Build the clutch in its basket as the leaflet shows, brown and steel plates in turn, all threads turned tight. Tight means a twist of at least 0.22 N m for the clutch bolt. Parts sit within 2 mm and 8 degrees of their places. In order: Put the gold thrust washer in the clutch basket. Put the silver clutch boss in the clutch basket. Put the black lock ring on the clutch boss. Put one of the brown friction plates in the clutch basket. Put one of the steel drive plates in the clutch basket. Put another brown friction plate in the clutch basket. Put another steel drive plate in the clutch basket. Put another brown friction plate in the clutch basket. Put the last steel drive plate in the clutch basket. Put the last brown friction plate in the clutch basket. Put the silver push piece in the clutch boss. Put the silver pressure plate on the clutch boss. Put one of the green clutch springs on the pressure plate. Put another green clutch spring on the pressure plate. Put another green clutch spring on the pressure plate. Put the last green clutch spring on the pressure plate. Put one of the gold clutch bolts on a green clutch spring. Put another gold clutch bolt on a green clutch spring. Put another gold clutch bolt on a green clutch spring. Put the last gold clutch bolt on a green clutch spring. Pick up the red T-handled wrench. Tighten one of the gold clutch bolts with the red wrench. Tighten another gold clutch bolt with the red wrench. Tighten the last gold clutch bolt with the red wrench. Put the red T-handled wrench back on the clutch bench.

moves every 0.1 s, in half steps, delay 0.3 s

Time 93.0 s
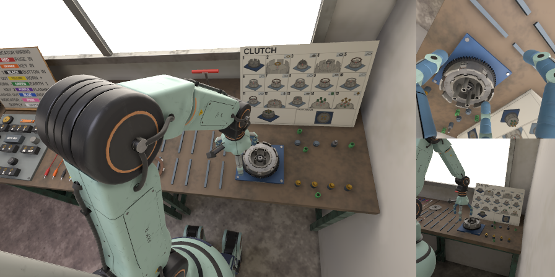C560 R493678332500600500494500600118t500432647i558534647m442533647e462549285

R393512500501508502500
R393514500499508503500
R394514499499508503500
R394514501499508503500
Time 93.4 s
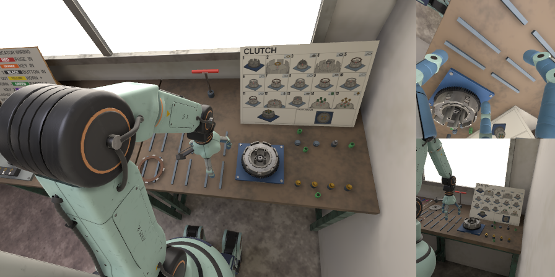C560 R472680332500600500500500600118t500432647i558534647m442533647e455547283

R391516501499510503500
R393518500501510502500
R393520500501508502500
R395520500499508503500
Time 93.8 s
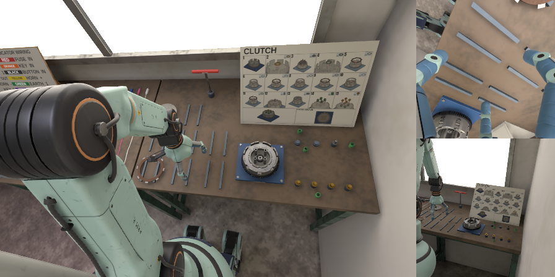C560 R446683332501600500507500600118t500432647i558534647m442533647e448547285

R398522501499506503500
R402524501499504503500
R425526500
R450524500
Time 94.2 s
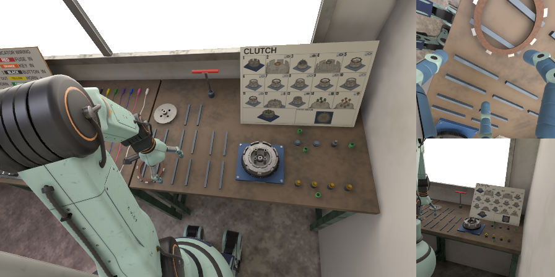C560 R424687332501600500513500599118t500432647i558534647m442533647e440550290

R475514500
hold
hold
hold
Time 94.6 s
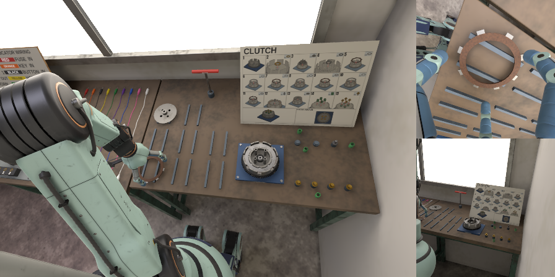C560 R408692332501600499515501599118t500432647i558534647m442533647e432554296

R501516502
R502530504
R502534504
R501530502
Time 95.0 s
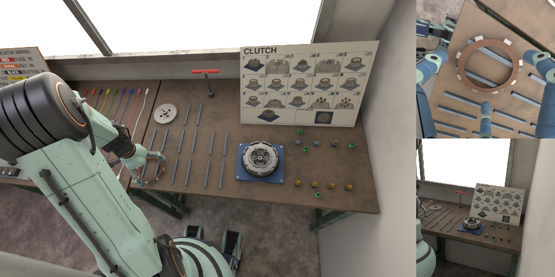C560 R406693332500600499515501599118t500432647i558534647m442533647e431555296

R500518500
hold
hold
Rt500513500i490494500m511494500
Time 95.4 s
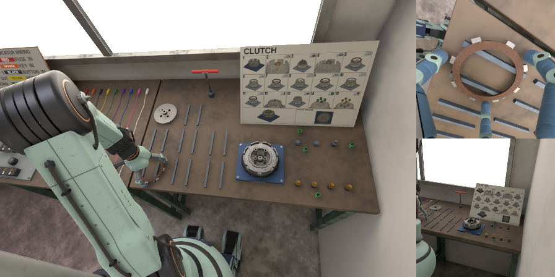C560 R407699333500600499515501599118t500432647i558534647m442533647e429558301

hold
Ri490494500
Rt500499500i497498501m503498501
Rt500502500i493495501m508495501
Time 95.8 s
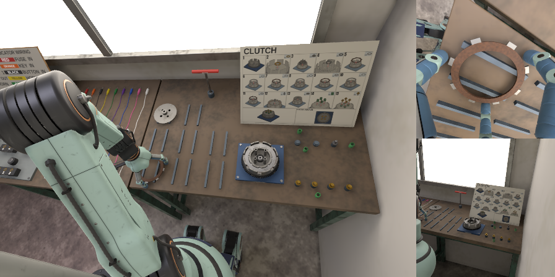C560 R407700333500600500515500599116t500435647i557533647m442533646e429559302

Rt500505501i490494502m510494502
Ri490495501
Rt500509501i488494501m512493501
Rt500509500
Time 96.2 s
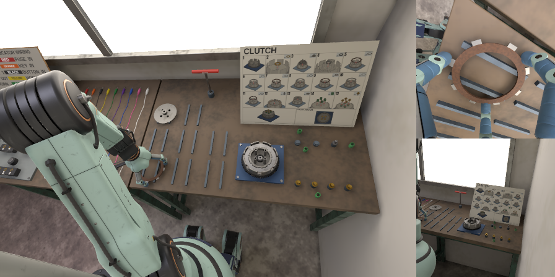C560 R407700333500600499515500599109t500438647i555532646m445532646e429559302

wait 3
R499492498
R499472498
R518456499500500500500
R555452500
R581456499
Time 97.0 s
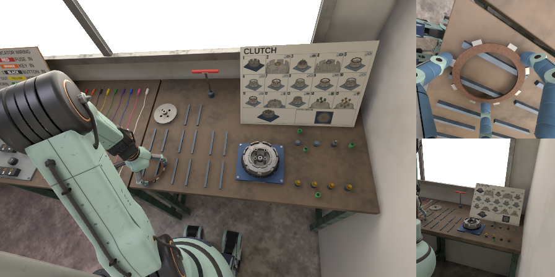C560 R407699332500600500515500599108t500439647i554531647m445531647e429558301

R593462499
R600466500
R602470499
R602472499
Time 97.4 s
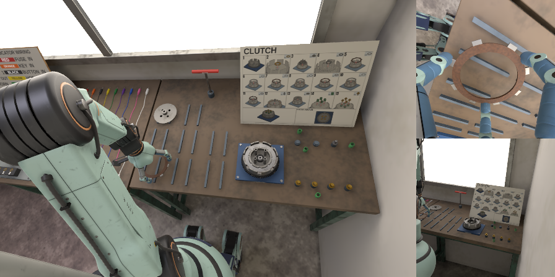C560 R417690332500600500515500599108t500439647i554531647m445531647e437552293

R603474501
R605476500
R605476500
R605478500
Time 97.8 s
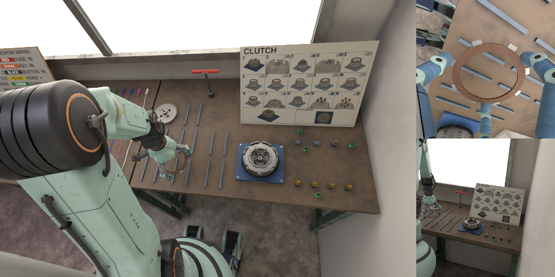C560 R438683332499600500515500599108t500439647i554531647m445531647e446547285

R605480500500500496500
R607482500
R606486499
R607490500
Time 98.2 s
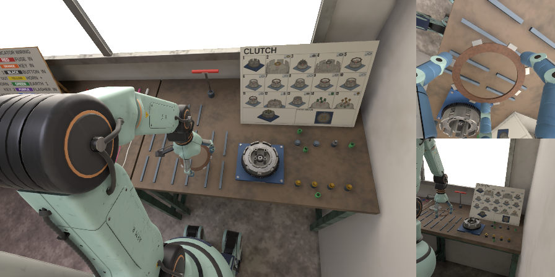C560 R460678332499600500515501599108t500439647i554531647m445531647e452545280

R607494500
R607500500
R606506499
R600518500
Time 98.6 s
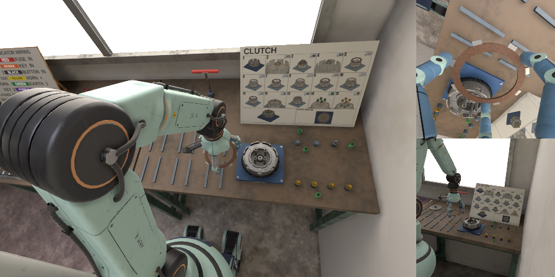C560 R483674332499600500515500599108t500439647i554531647m445531647e457546280

R587532500
R564540499
R534540500
R514528501
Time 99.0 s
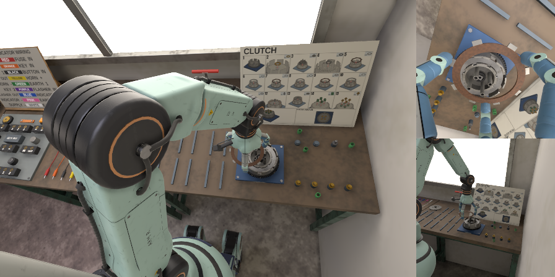C560 R505676331499600500515500599108t500439647i554531647m445531647e466550286

R503512501
hold
Ri489493500m513494500
hold
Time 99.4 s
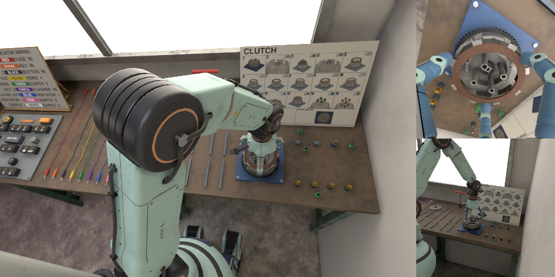C560 R514683331500600500515501599108t500439647i554531647m445531647e474555291

R500502500
R499504498
R496504497499500503500
Rm511494500
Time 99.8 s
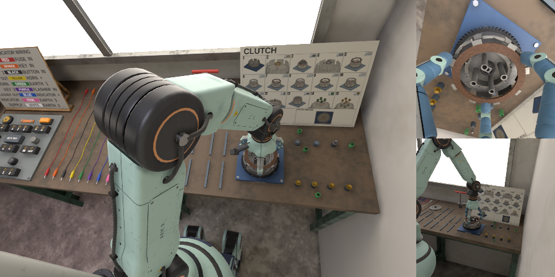C560 R514683331500600500515500599108t500439647i554531647m446531647e474555291

R500500500
hold
hold
R503500501500502500500
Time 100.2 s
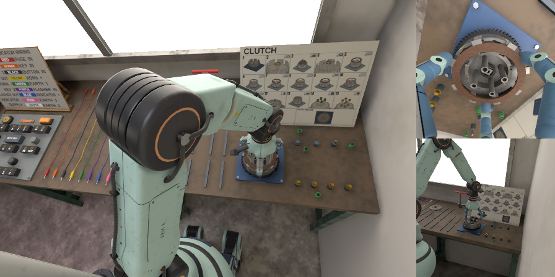C560 R514684331499600499515501599108t500439647i554531647m446531646e474555292

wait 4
Ri488495501m511493501
R497500499
hold
hold
hold
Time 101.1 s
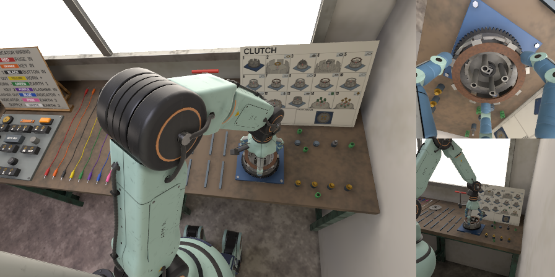C560 R514684331499600499516501599108t500439647i554531647m446531646e474555292

Rt500504500i494497500m506497500
Rt500499500i500499500m501500500
Rt500498500i502501500m498501500
Rt500496500i504502500m496502500
Rt500496500i504503500m496502500
Rt500496500i503502500
Rt500497500i501501500m499501500
hold
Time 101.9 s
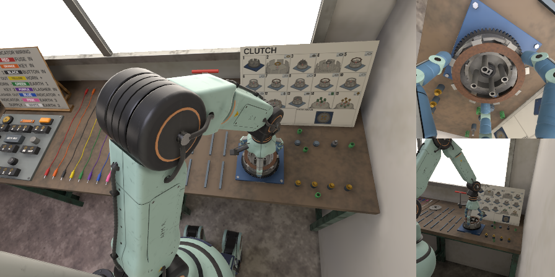C560 R514684331499600499516501599113t500437647i556532647m444532646e474555292

hold
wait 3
R500484500
R500470500
R500466500
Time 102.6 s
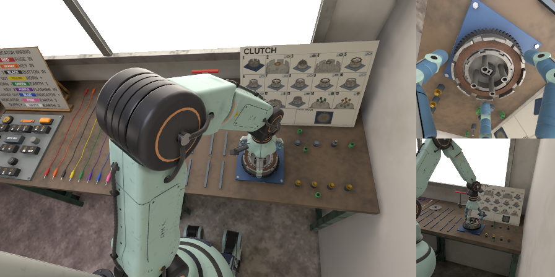C560 R514684331499600499516501599120t500433647i559534647m441534646e474555292

R500468500
R500482500499500498500
hold
R500500500
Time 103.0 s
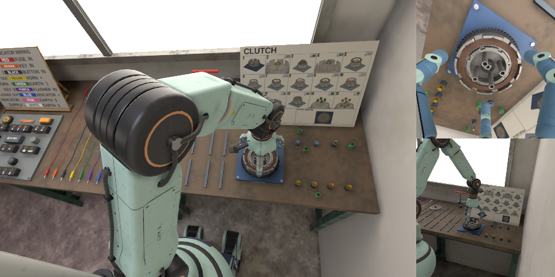C560 R514679331499600500516501599120t500432647i559534647m441534646e472553289

hold
hold
Rt500497500i502501500m498501500
Rt500493501i506503501m494504501
Rt500489500i510505500m490506500
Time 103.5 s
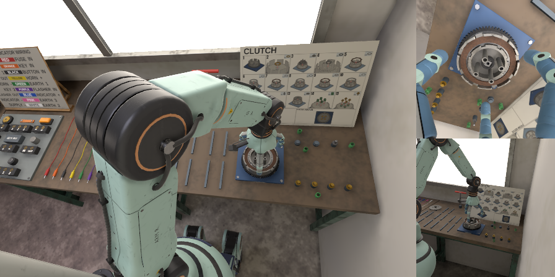C560 R514677331500600499516501599120t500432647i559534647m441534646e471552288

Rt500489500i510505500m490506500
hold
Ri503502500
hold
hold
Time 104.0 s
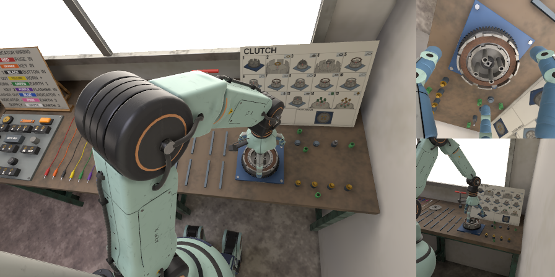C560 R514677331500600499516501599141t500422647i568539647m431540647e471552288

R505500502t500505500i495497500m505497500
R513500502t500512500i489494500m511494500
R520502503m510494500
R523502504t500509499i491495499m509495499
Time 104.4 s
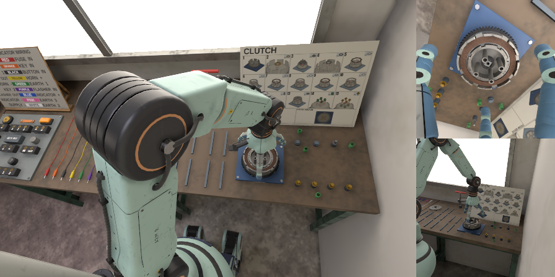C560 R514677331500600499516501599142t500418647i571541647m429541647e471552288

R528502505t500506499i491495499m510494499
R532502505t500505500i491495500m510494500
R538502507t500505500i490494500m511494500
R541502507t500507500i489494500m511493500
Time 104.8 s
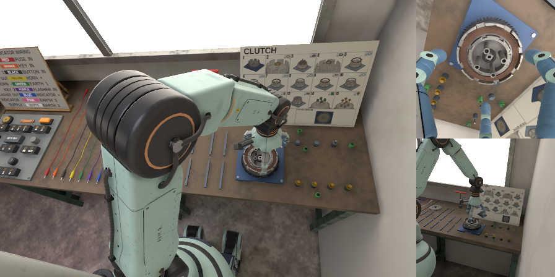C560 R518677332500600499516501599123t500430647i560535647m440535647e473553289

R542504506t500508500i490494500m511494500
R543504508t500508500i490494500m511494498
R543504508t500508500i490494496m511494494
R541502507500498500500t500509500i490494492m510494491
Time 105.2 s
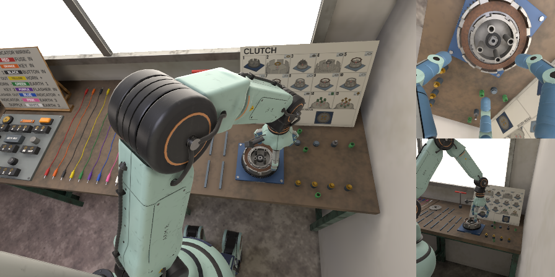C560 R526677333500600499516501599096t500439647i546527647m454526646e477556291

R541502507t500509500i489494488m511493489
R541504507t500510497i490494489m510494491
R541504507t500512492i490494493m509495495
R542504506502498499500t500512489i497498497m502499498
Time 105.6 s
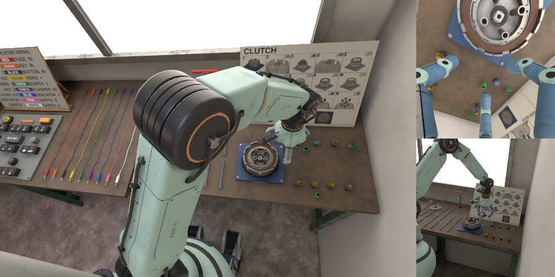C560 R535678335499600499515501599072t500448647i535520643m467519641e483559293

R542504506t500512489i496497500m503498500
R542506509t500511493i497499500
R542506509t500508496m502499500
R542504506t500502501i498499499m502499499
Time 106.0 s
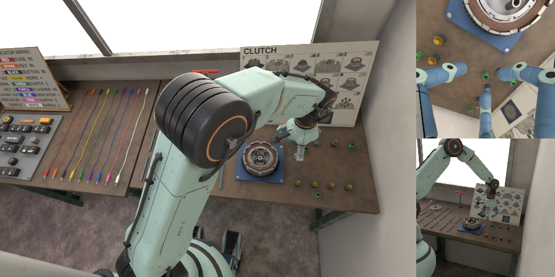C560 R545679336499600500514501599045t500464638i524514633m476514633e488563295

R542504506499498498500t500497502i495497497m505497497
R541504507t500499500i500499500m500500499
R541506507t500504498m500501500
R541506507i502501501m498502501
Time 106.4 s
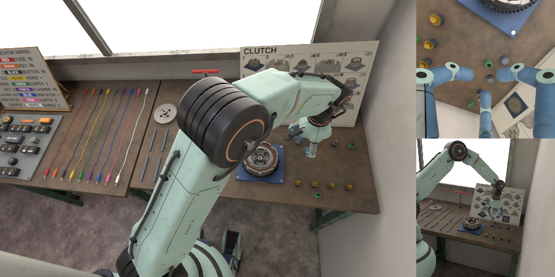C560 R554680338499600500514501599036t500472634i521513632m479512633e494568296

R542506509t500503499
R541506507500498500500m499500501
R541508507
R542508506
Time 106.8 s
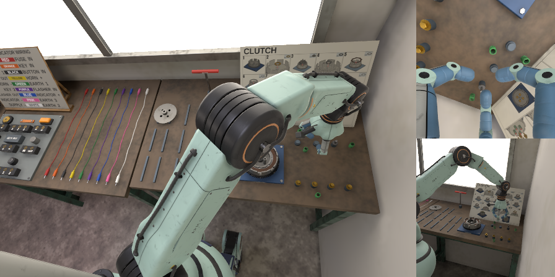C560 R563681340500600499513501599033t500475632i521512632m479512632e500574298

R541508507
R539508508
R535510506502498499500
R531510506
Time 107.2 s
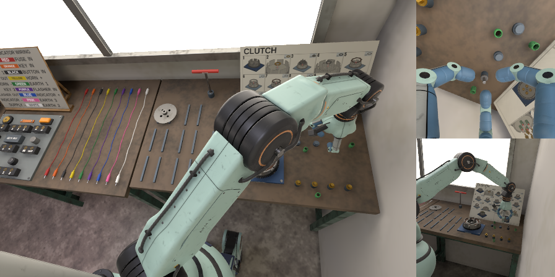C560 R572683341499600499512501599034t500475632i521512632m478512633e505581299

R525510504
R520510503
R513510502
R508508502
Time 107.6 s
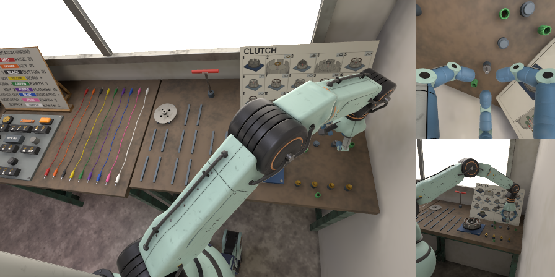C560 R579685343500600499511501599034t500475632i521512632m478512633e511588300

hold
hold
hold
R500516500
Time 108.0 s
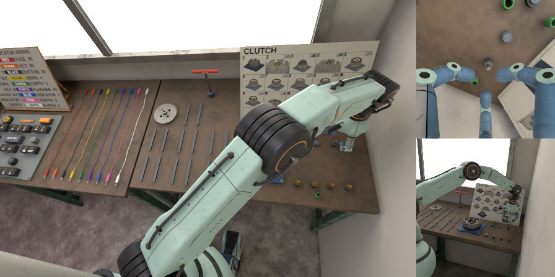C560 R582687343500600499512501599034t500475632i521512632m478512633e513592300

R500536500
R501546502
R501548502
R500542500
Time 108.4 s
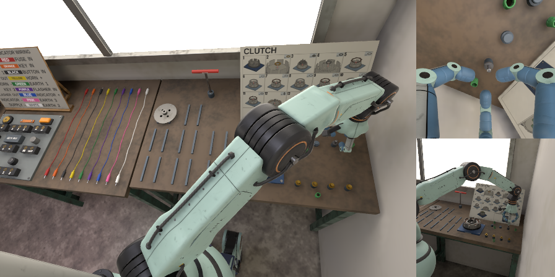C560 R582689343500600500512500599034t500475632i521512632m478512633e513593300

R500530500
R500516500
hold
R500500500
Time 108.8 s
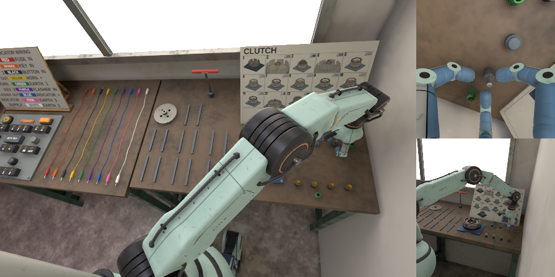C560 R582698343500600500512501599034t500475632i521512632m478512633e515598302

hold
Rt500505500i496498500m504497500
hold
Rm505498500
Rt500503500i496498500m505498500
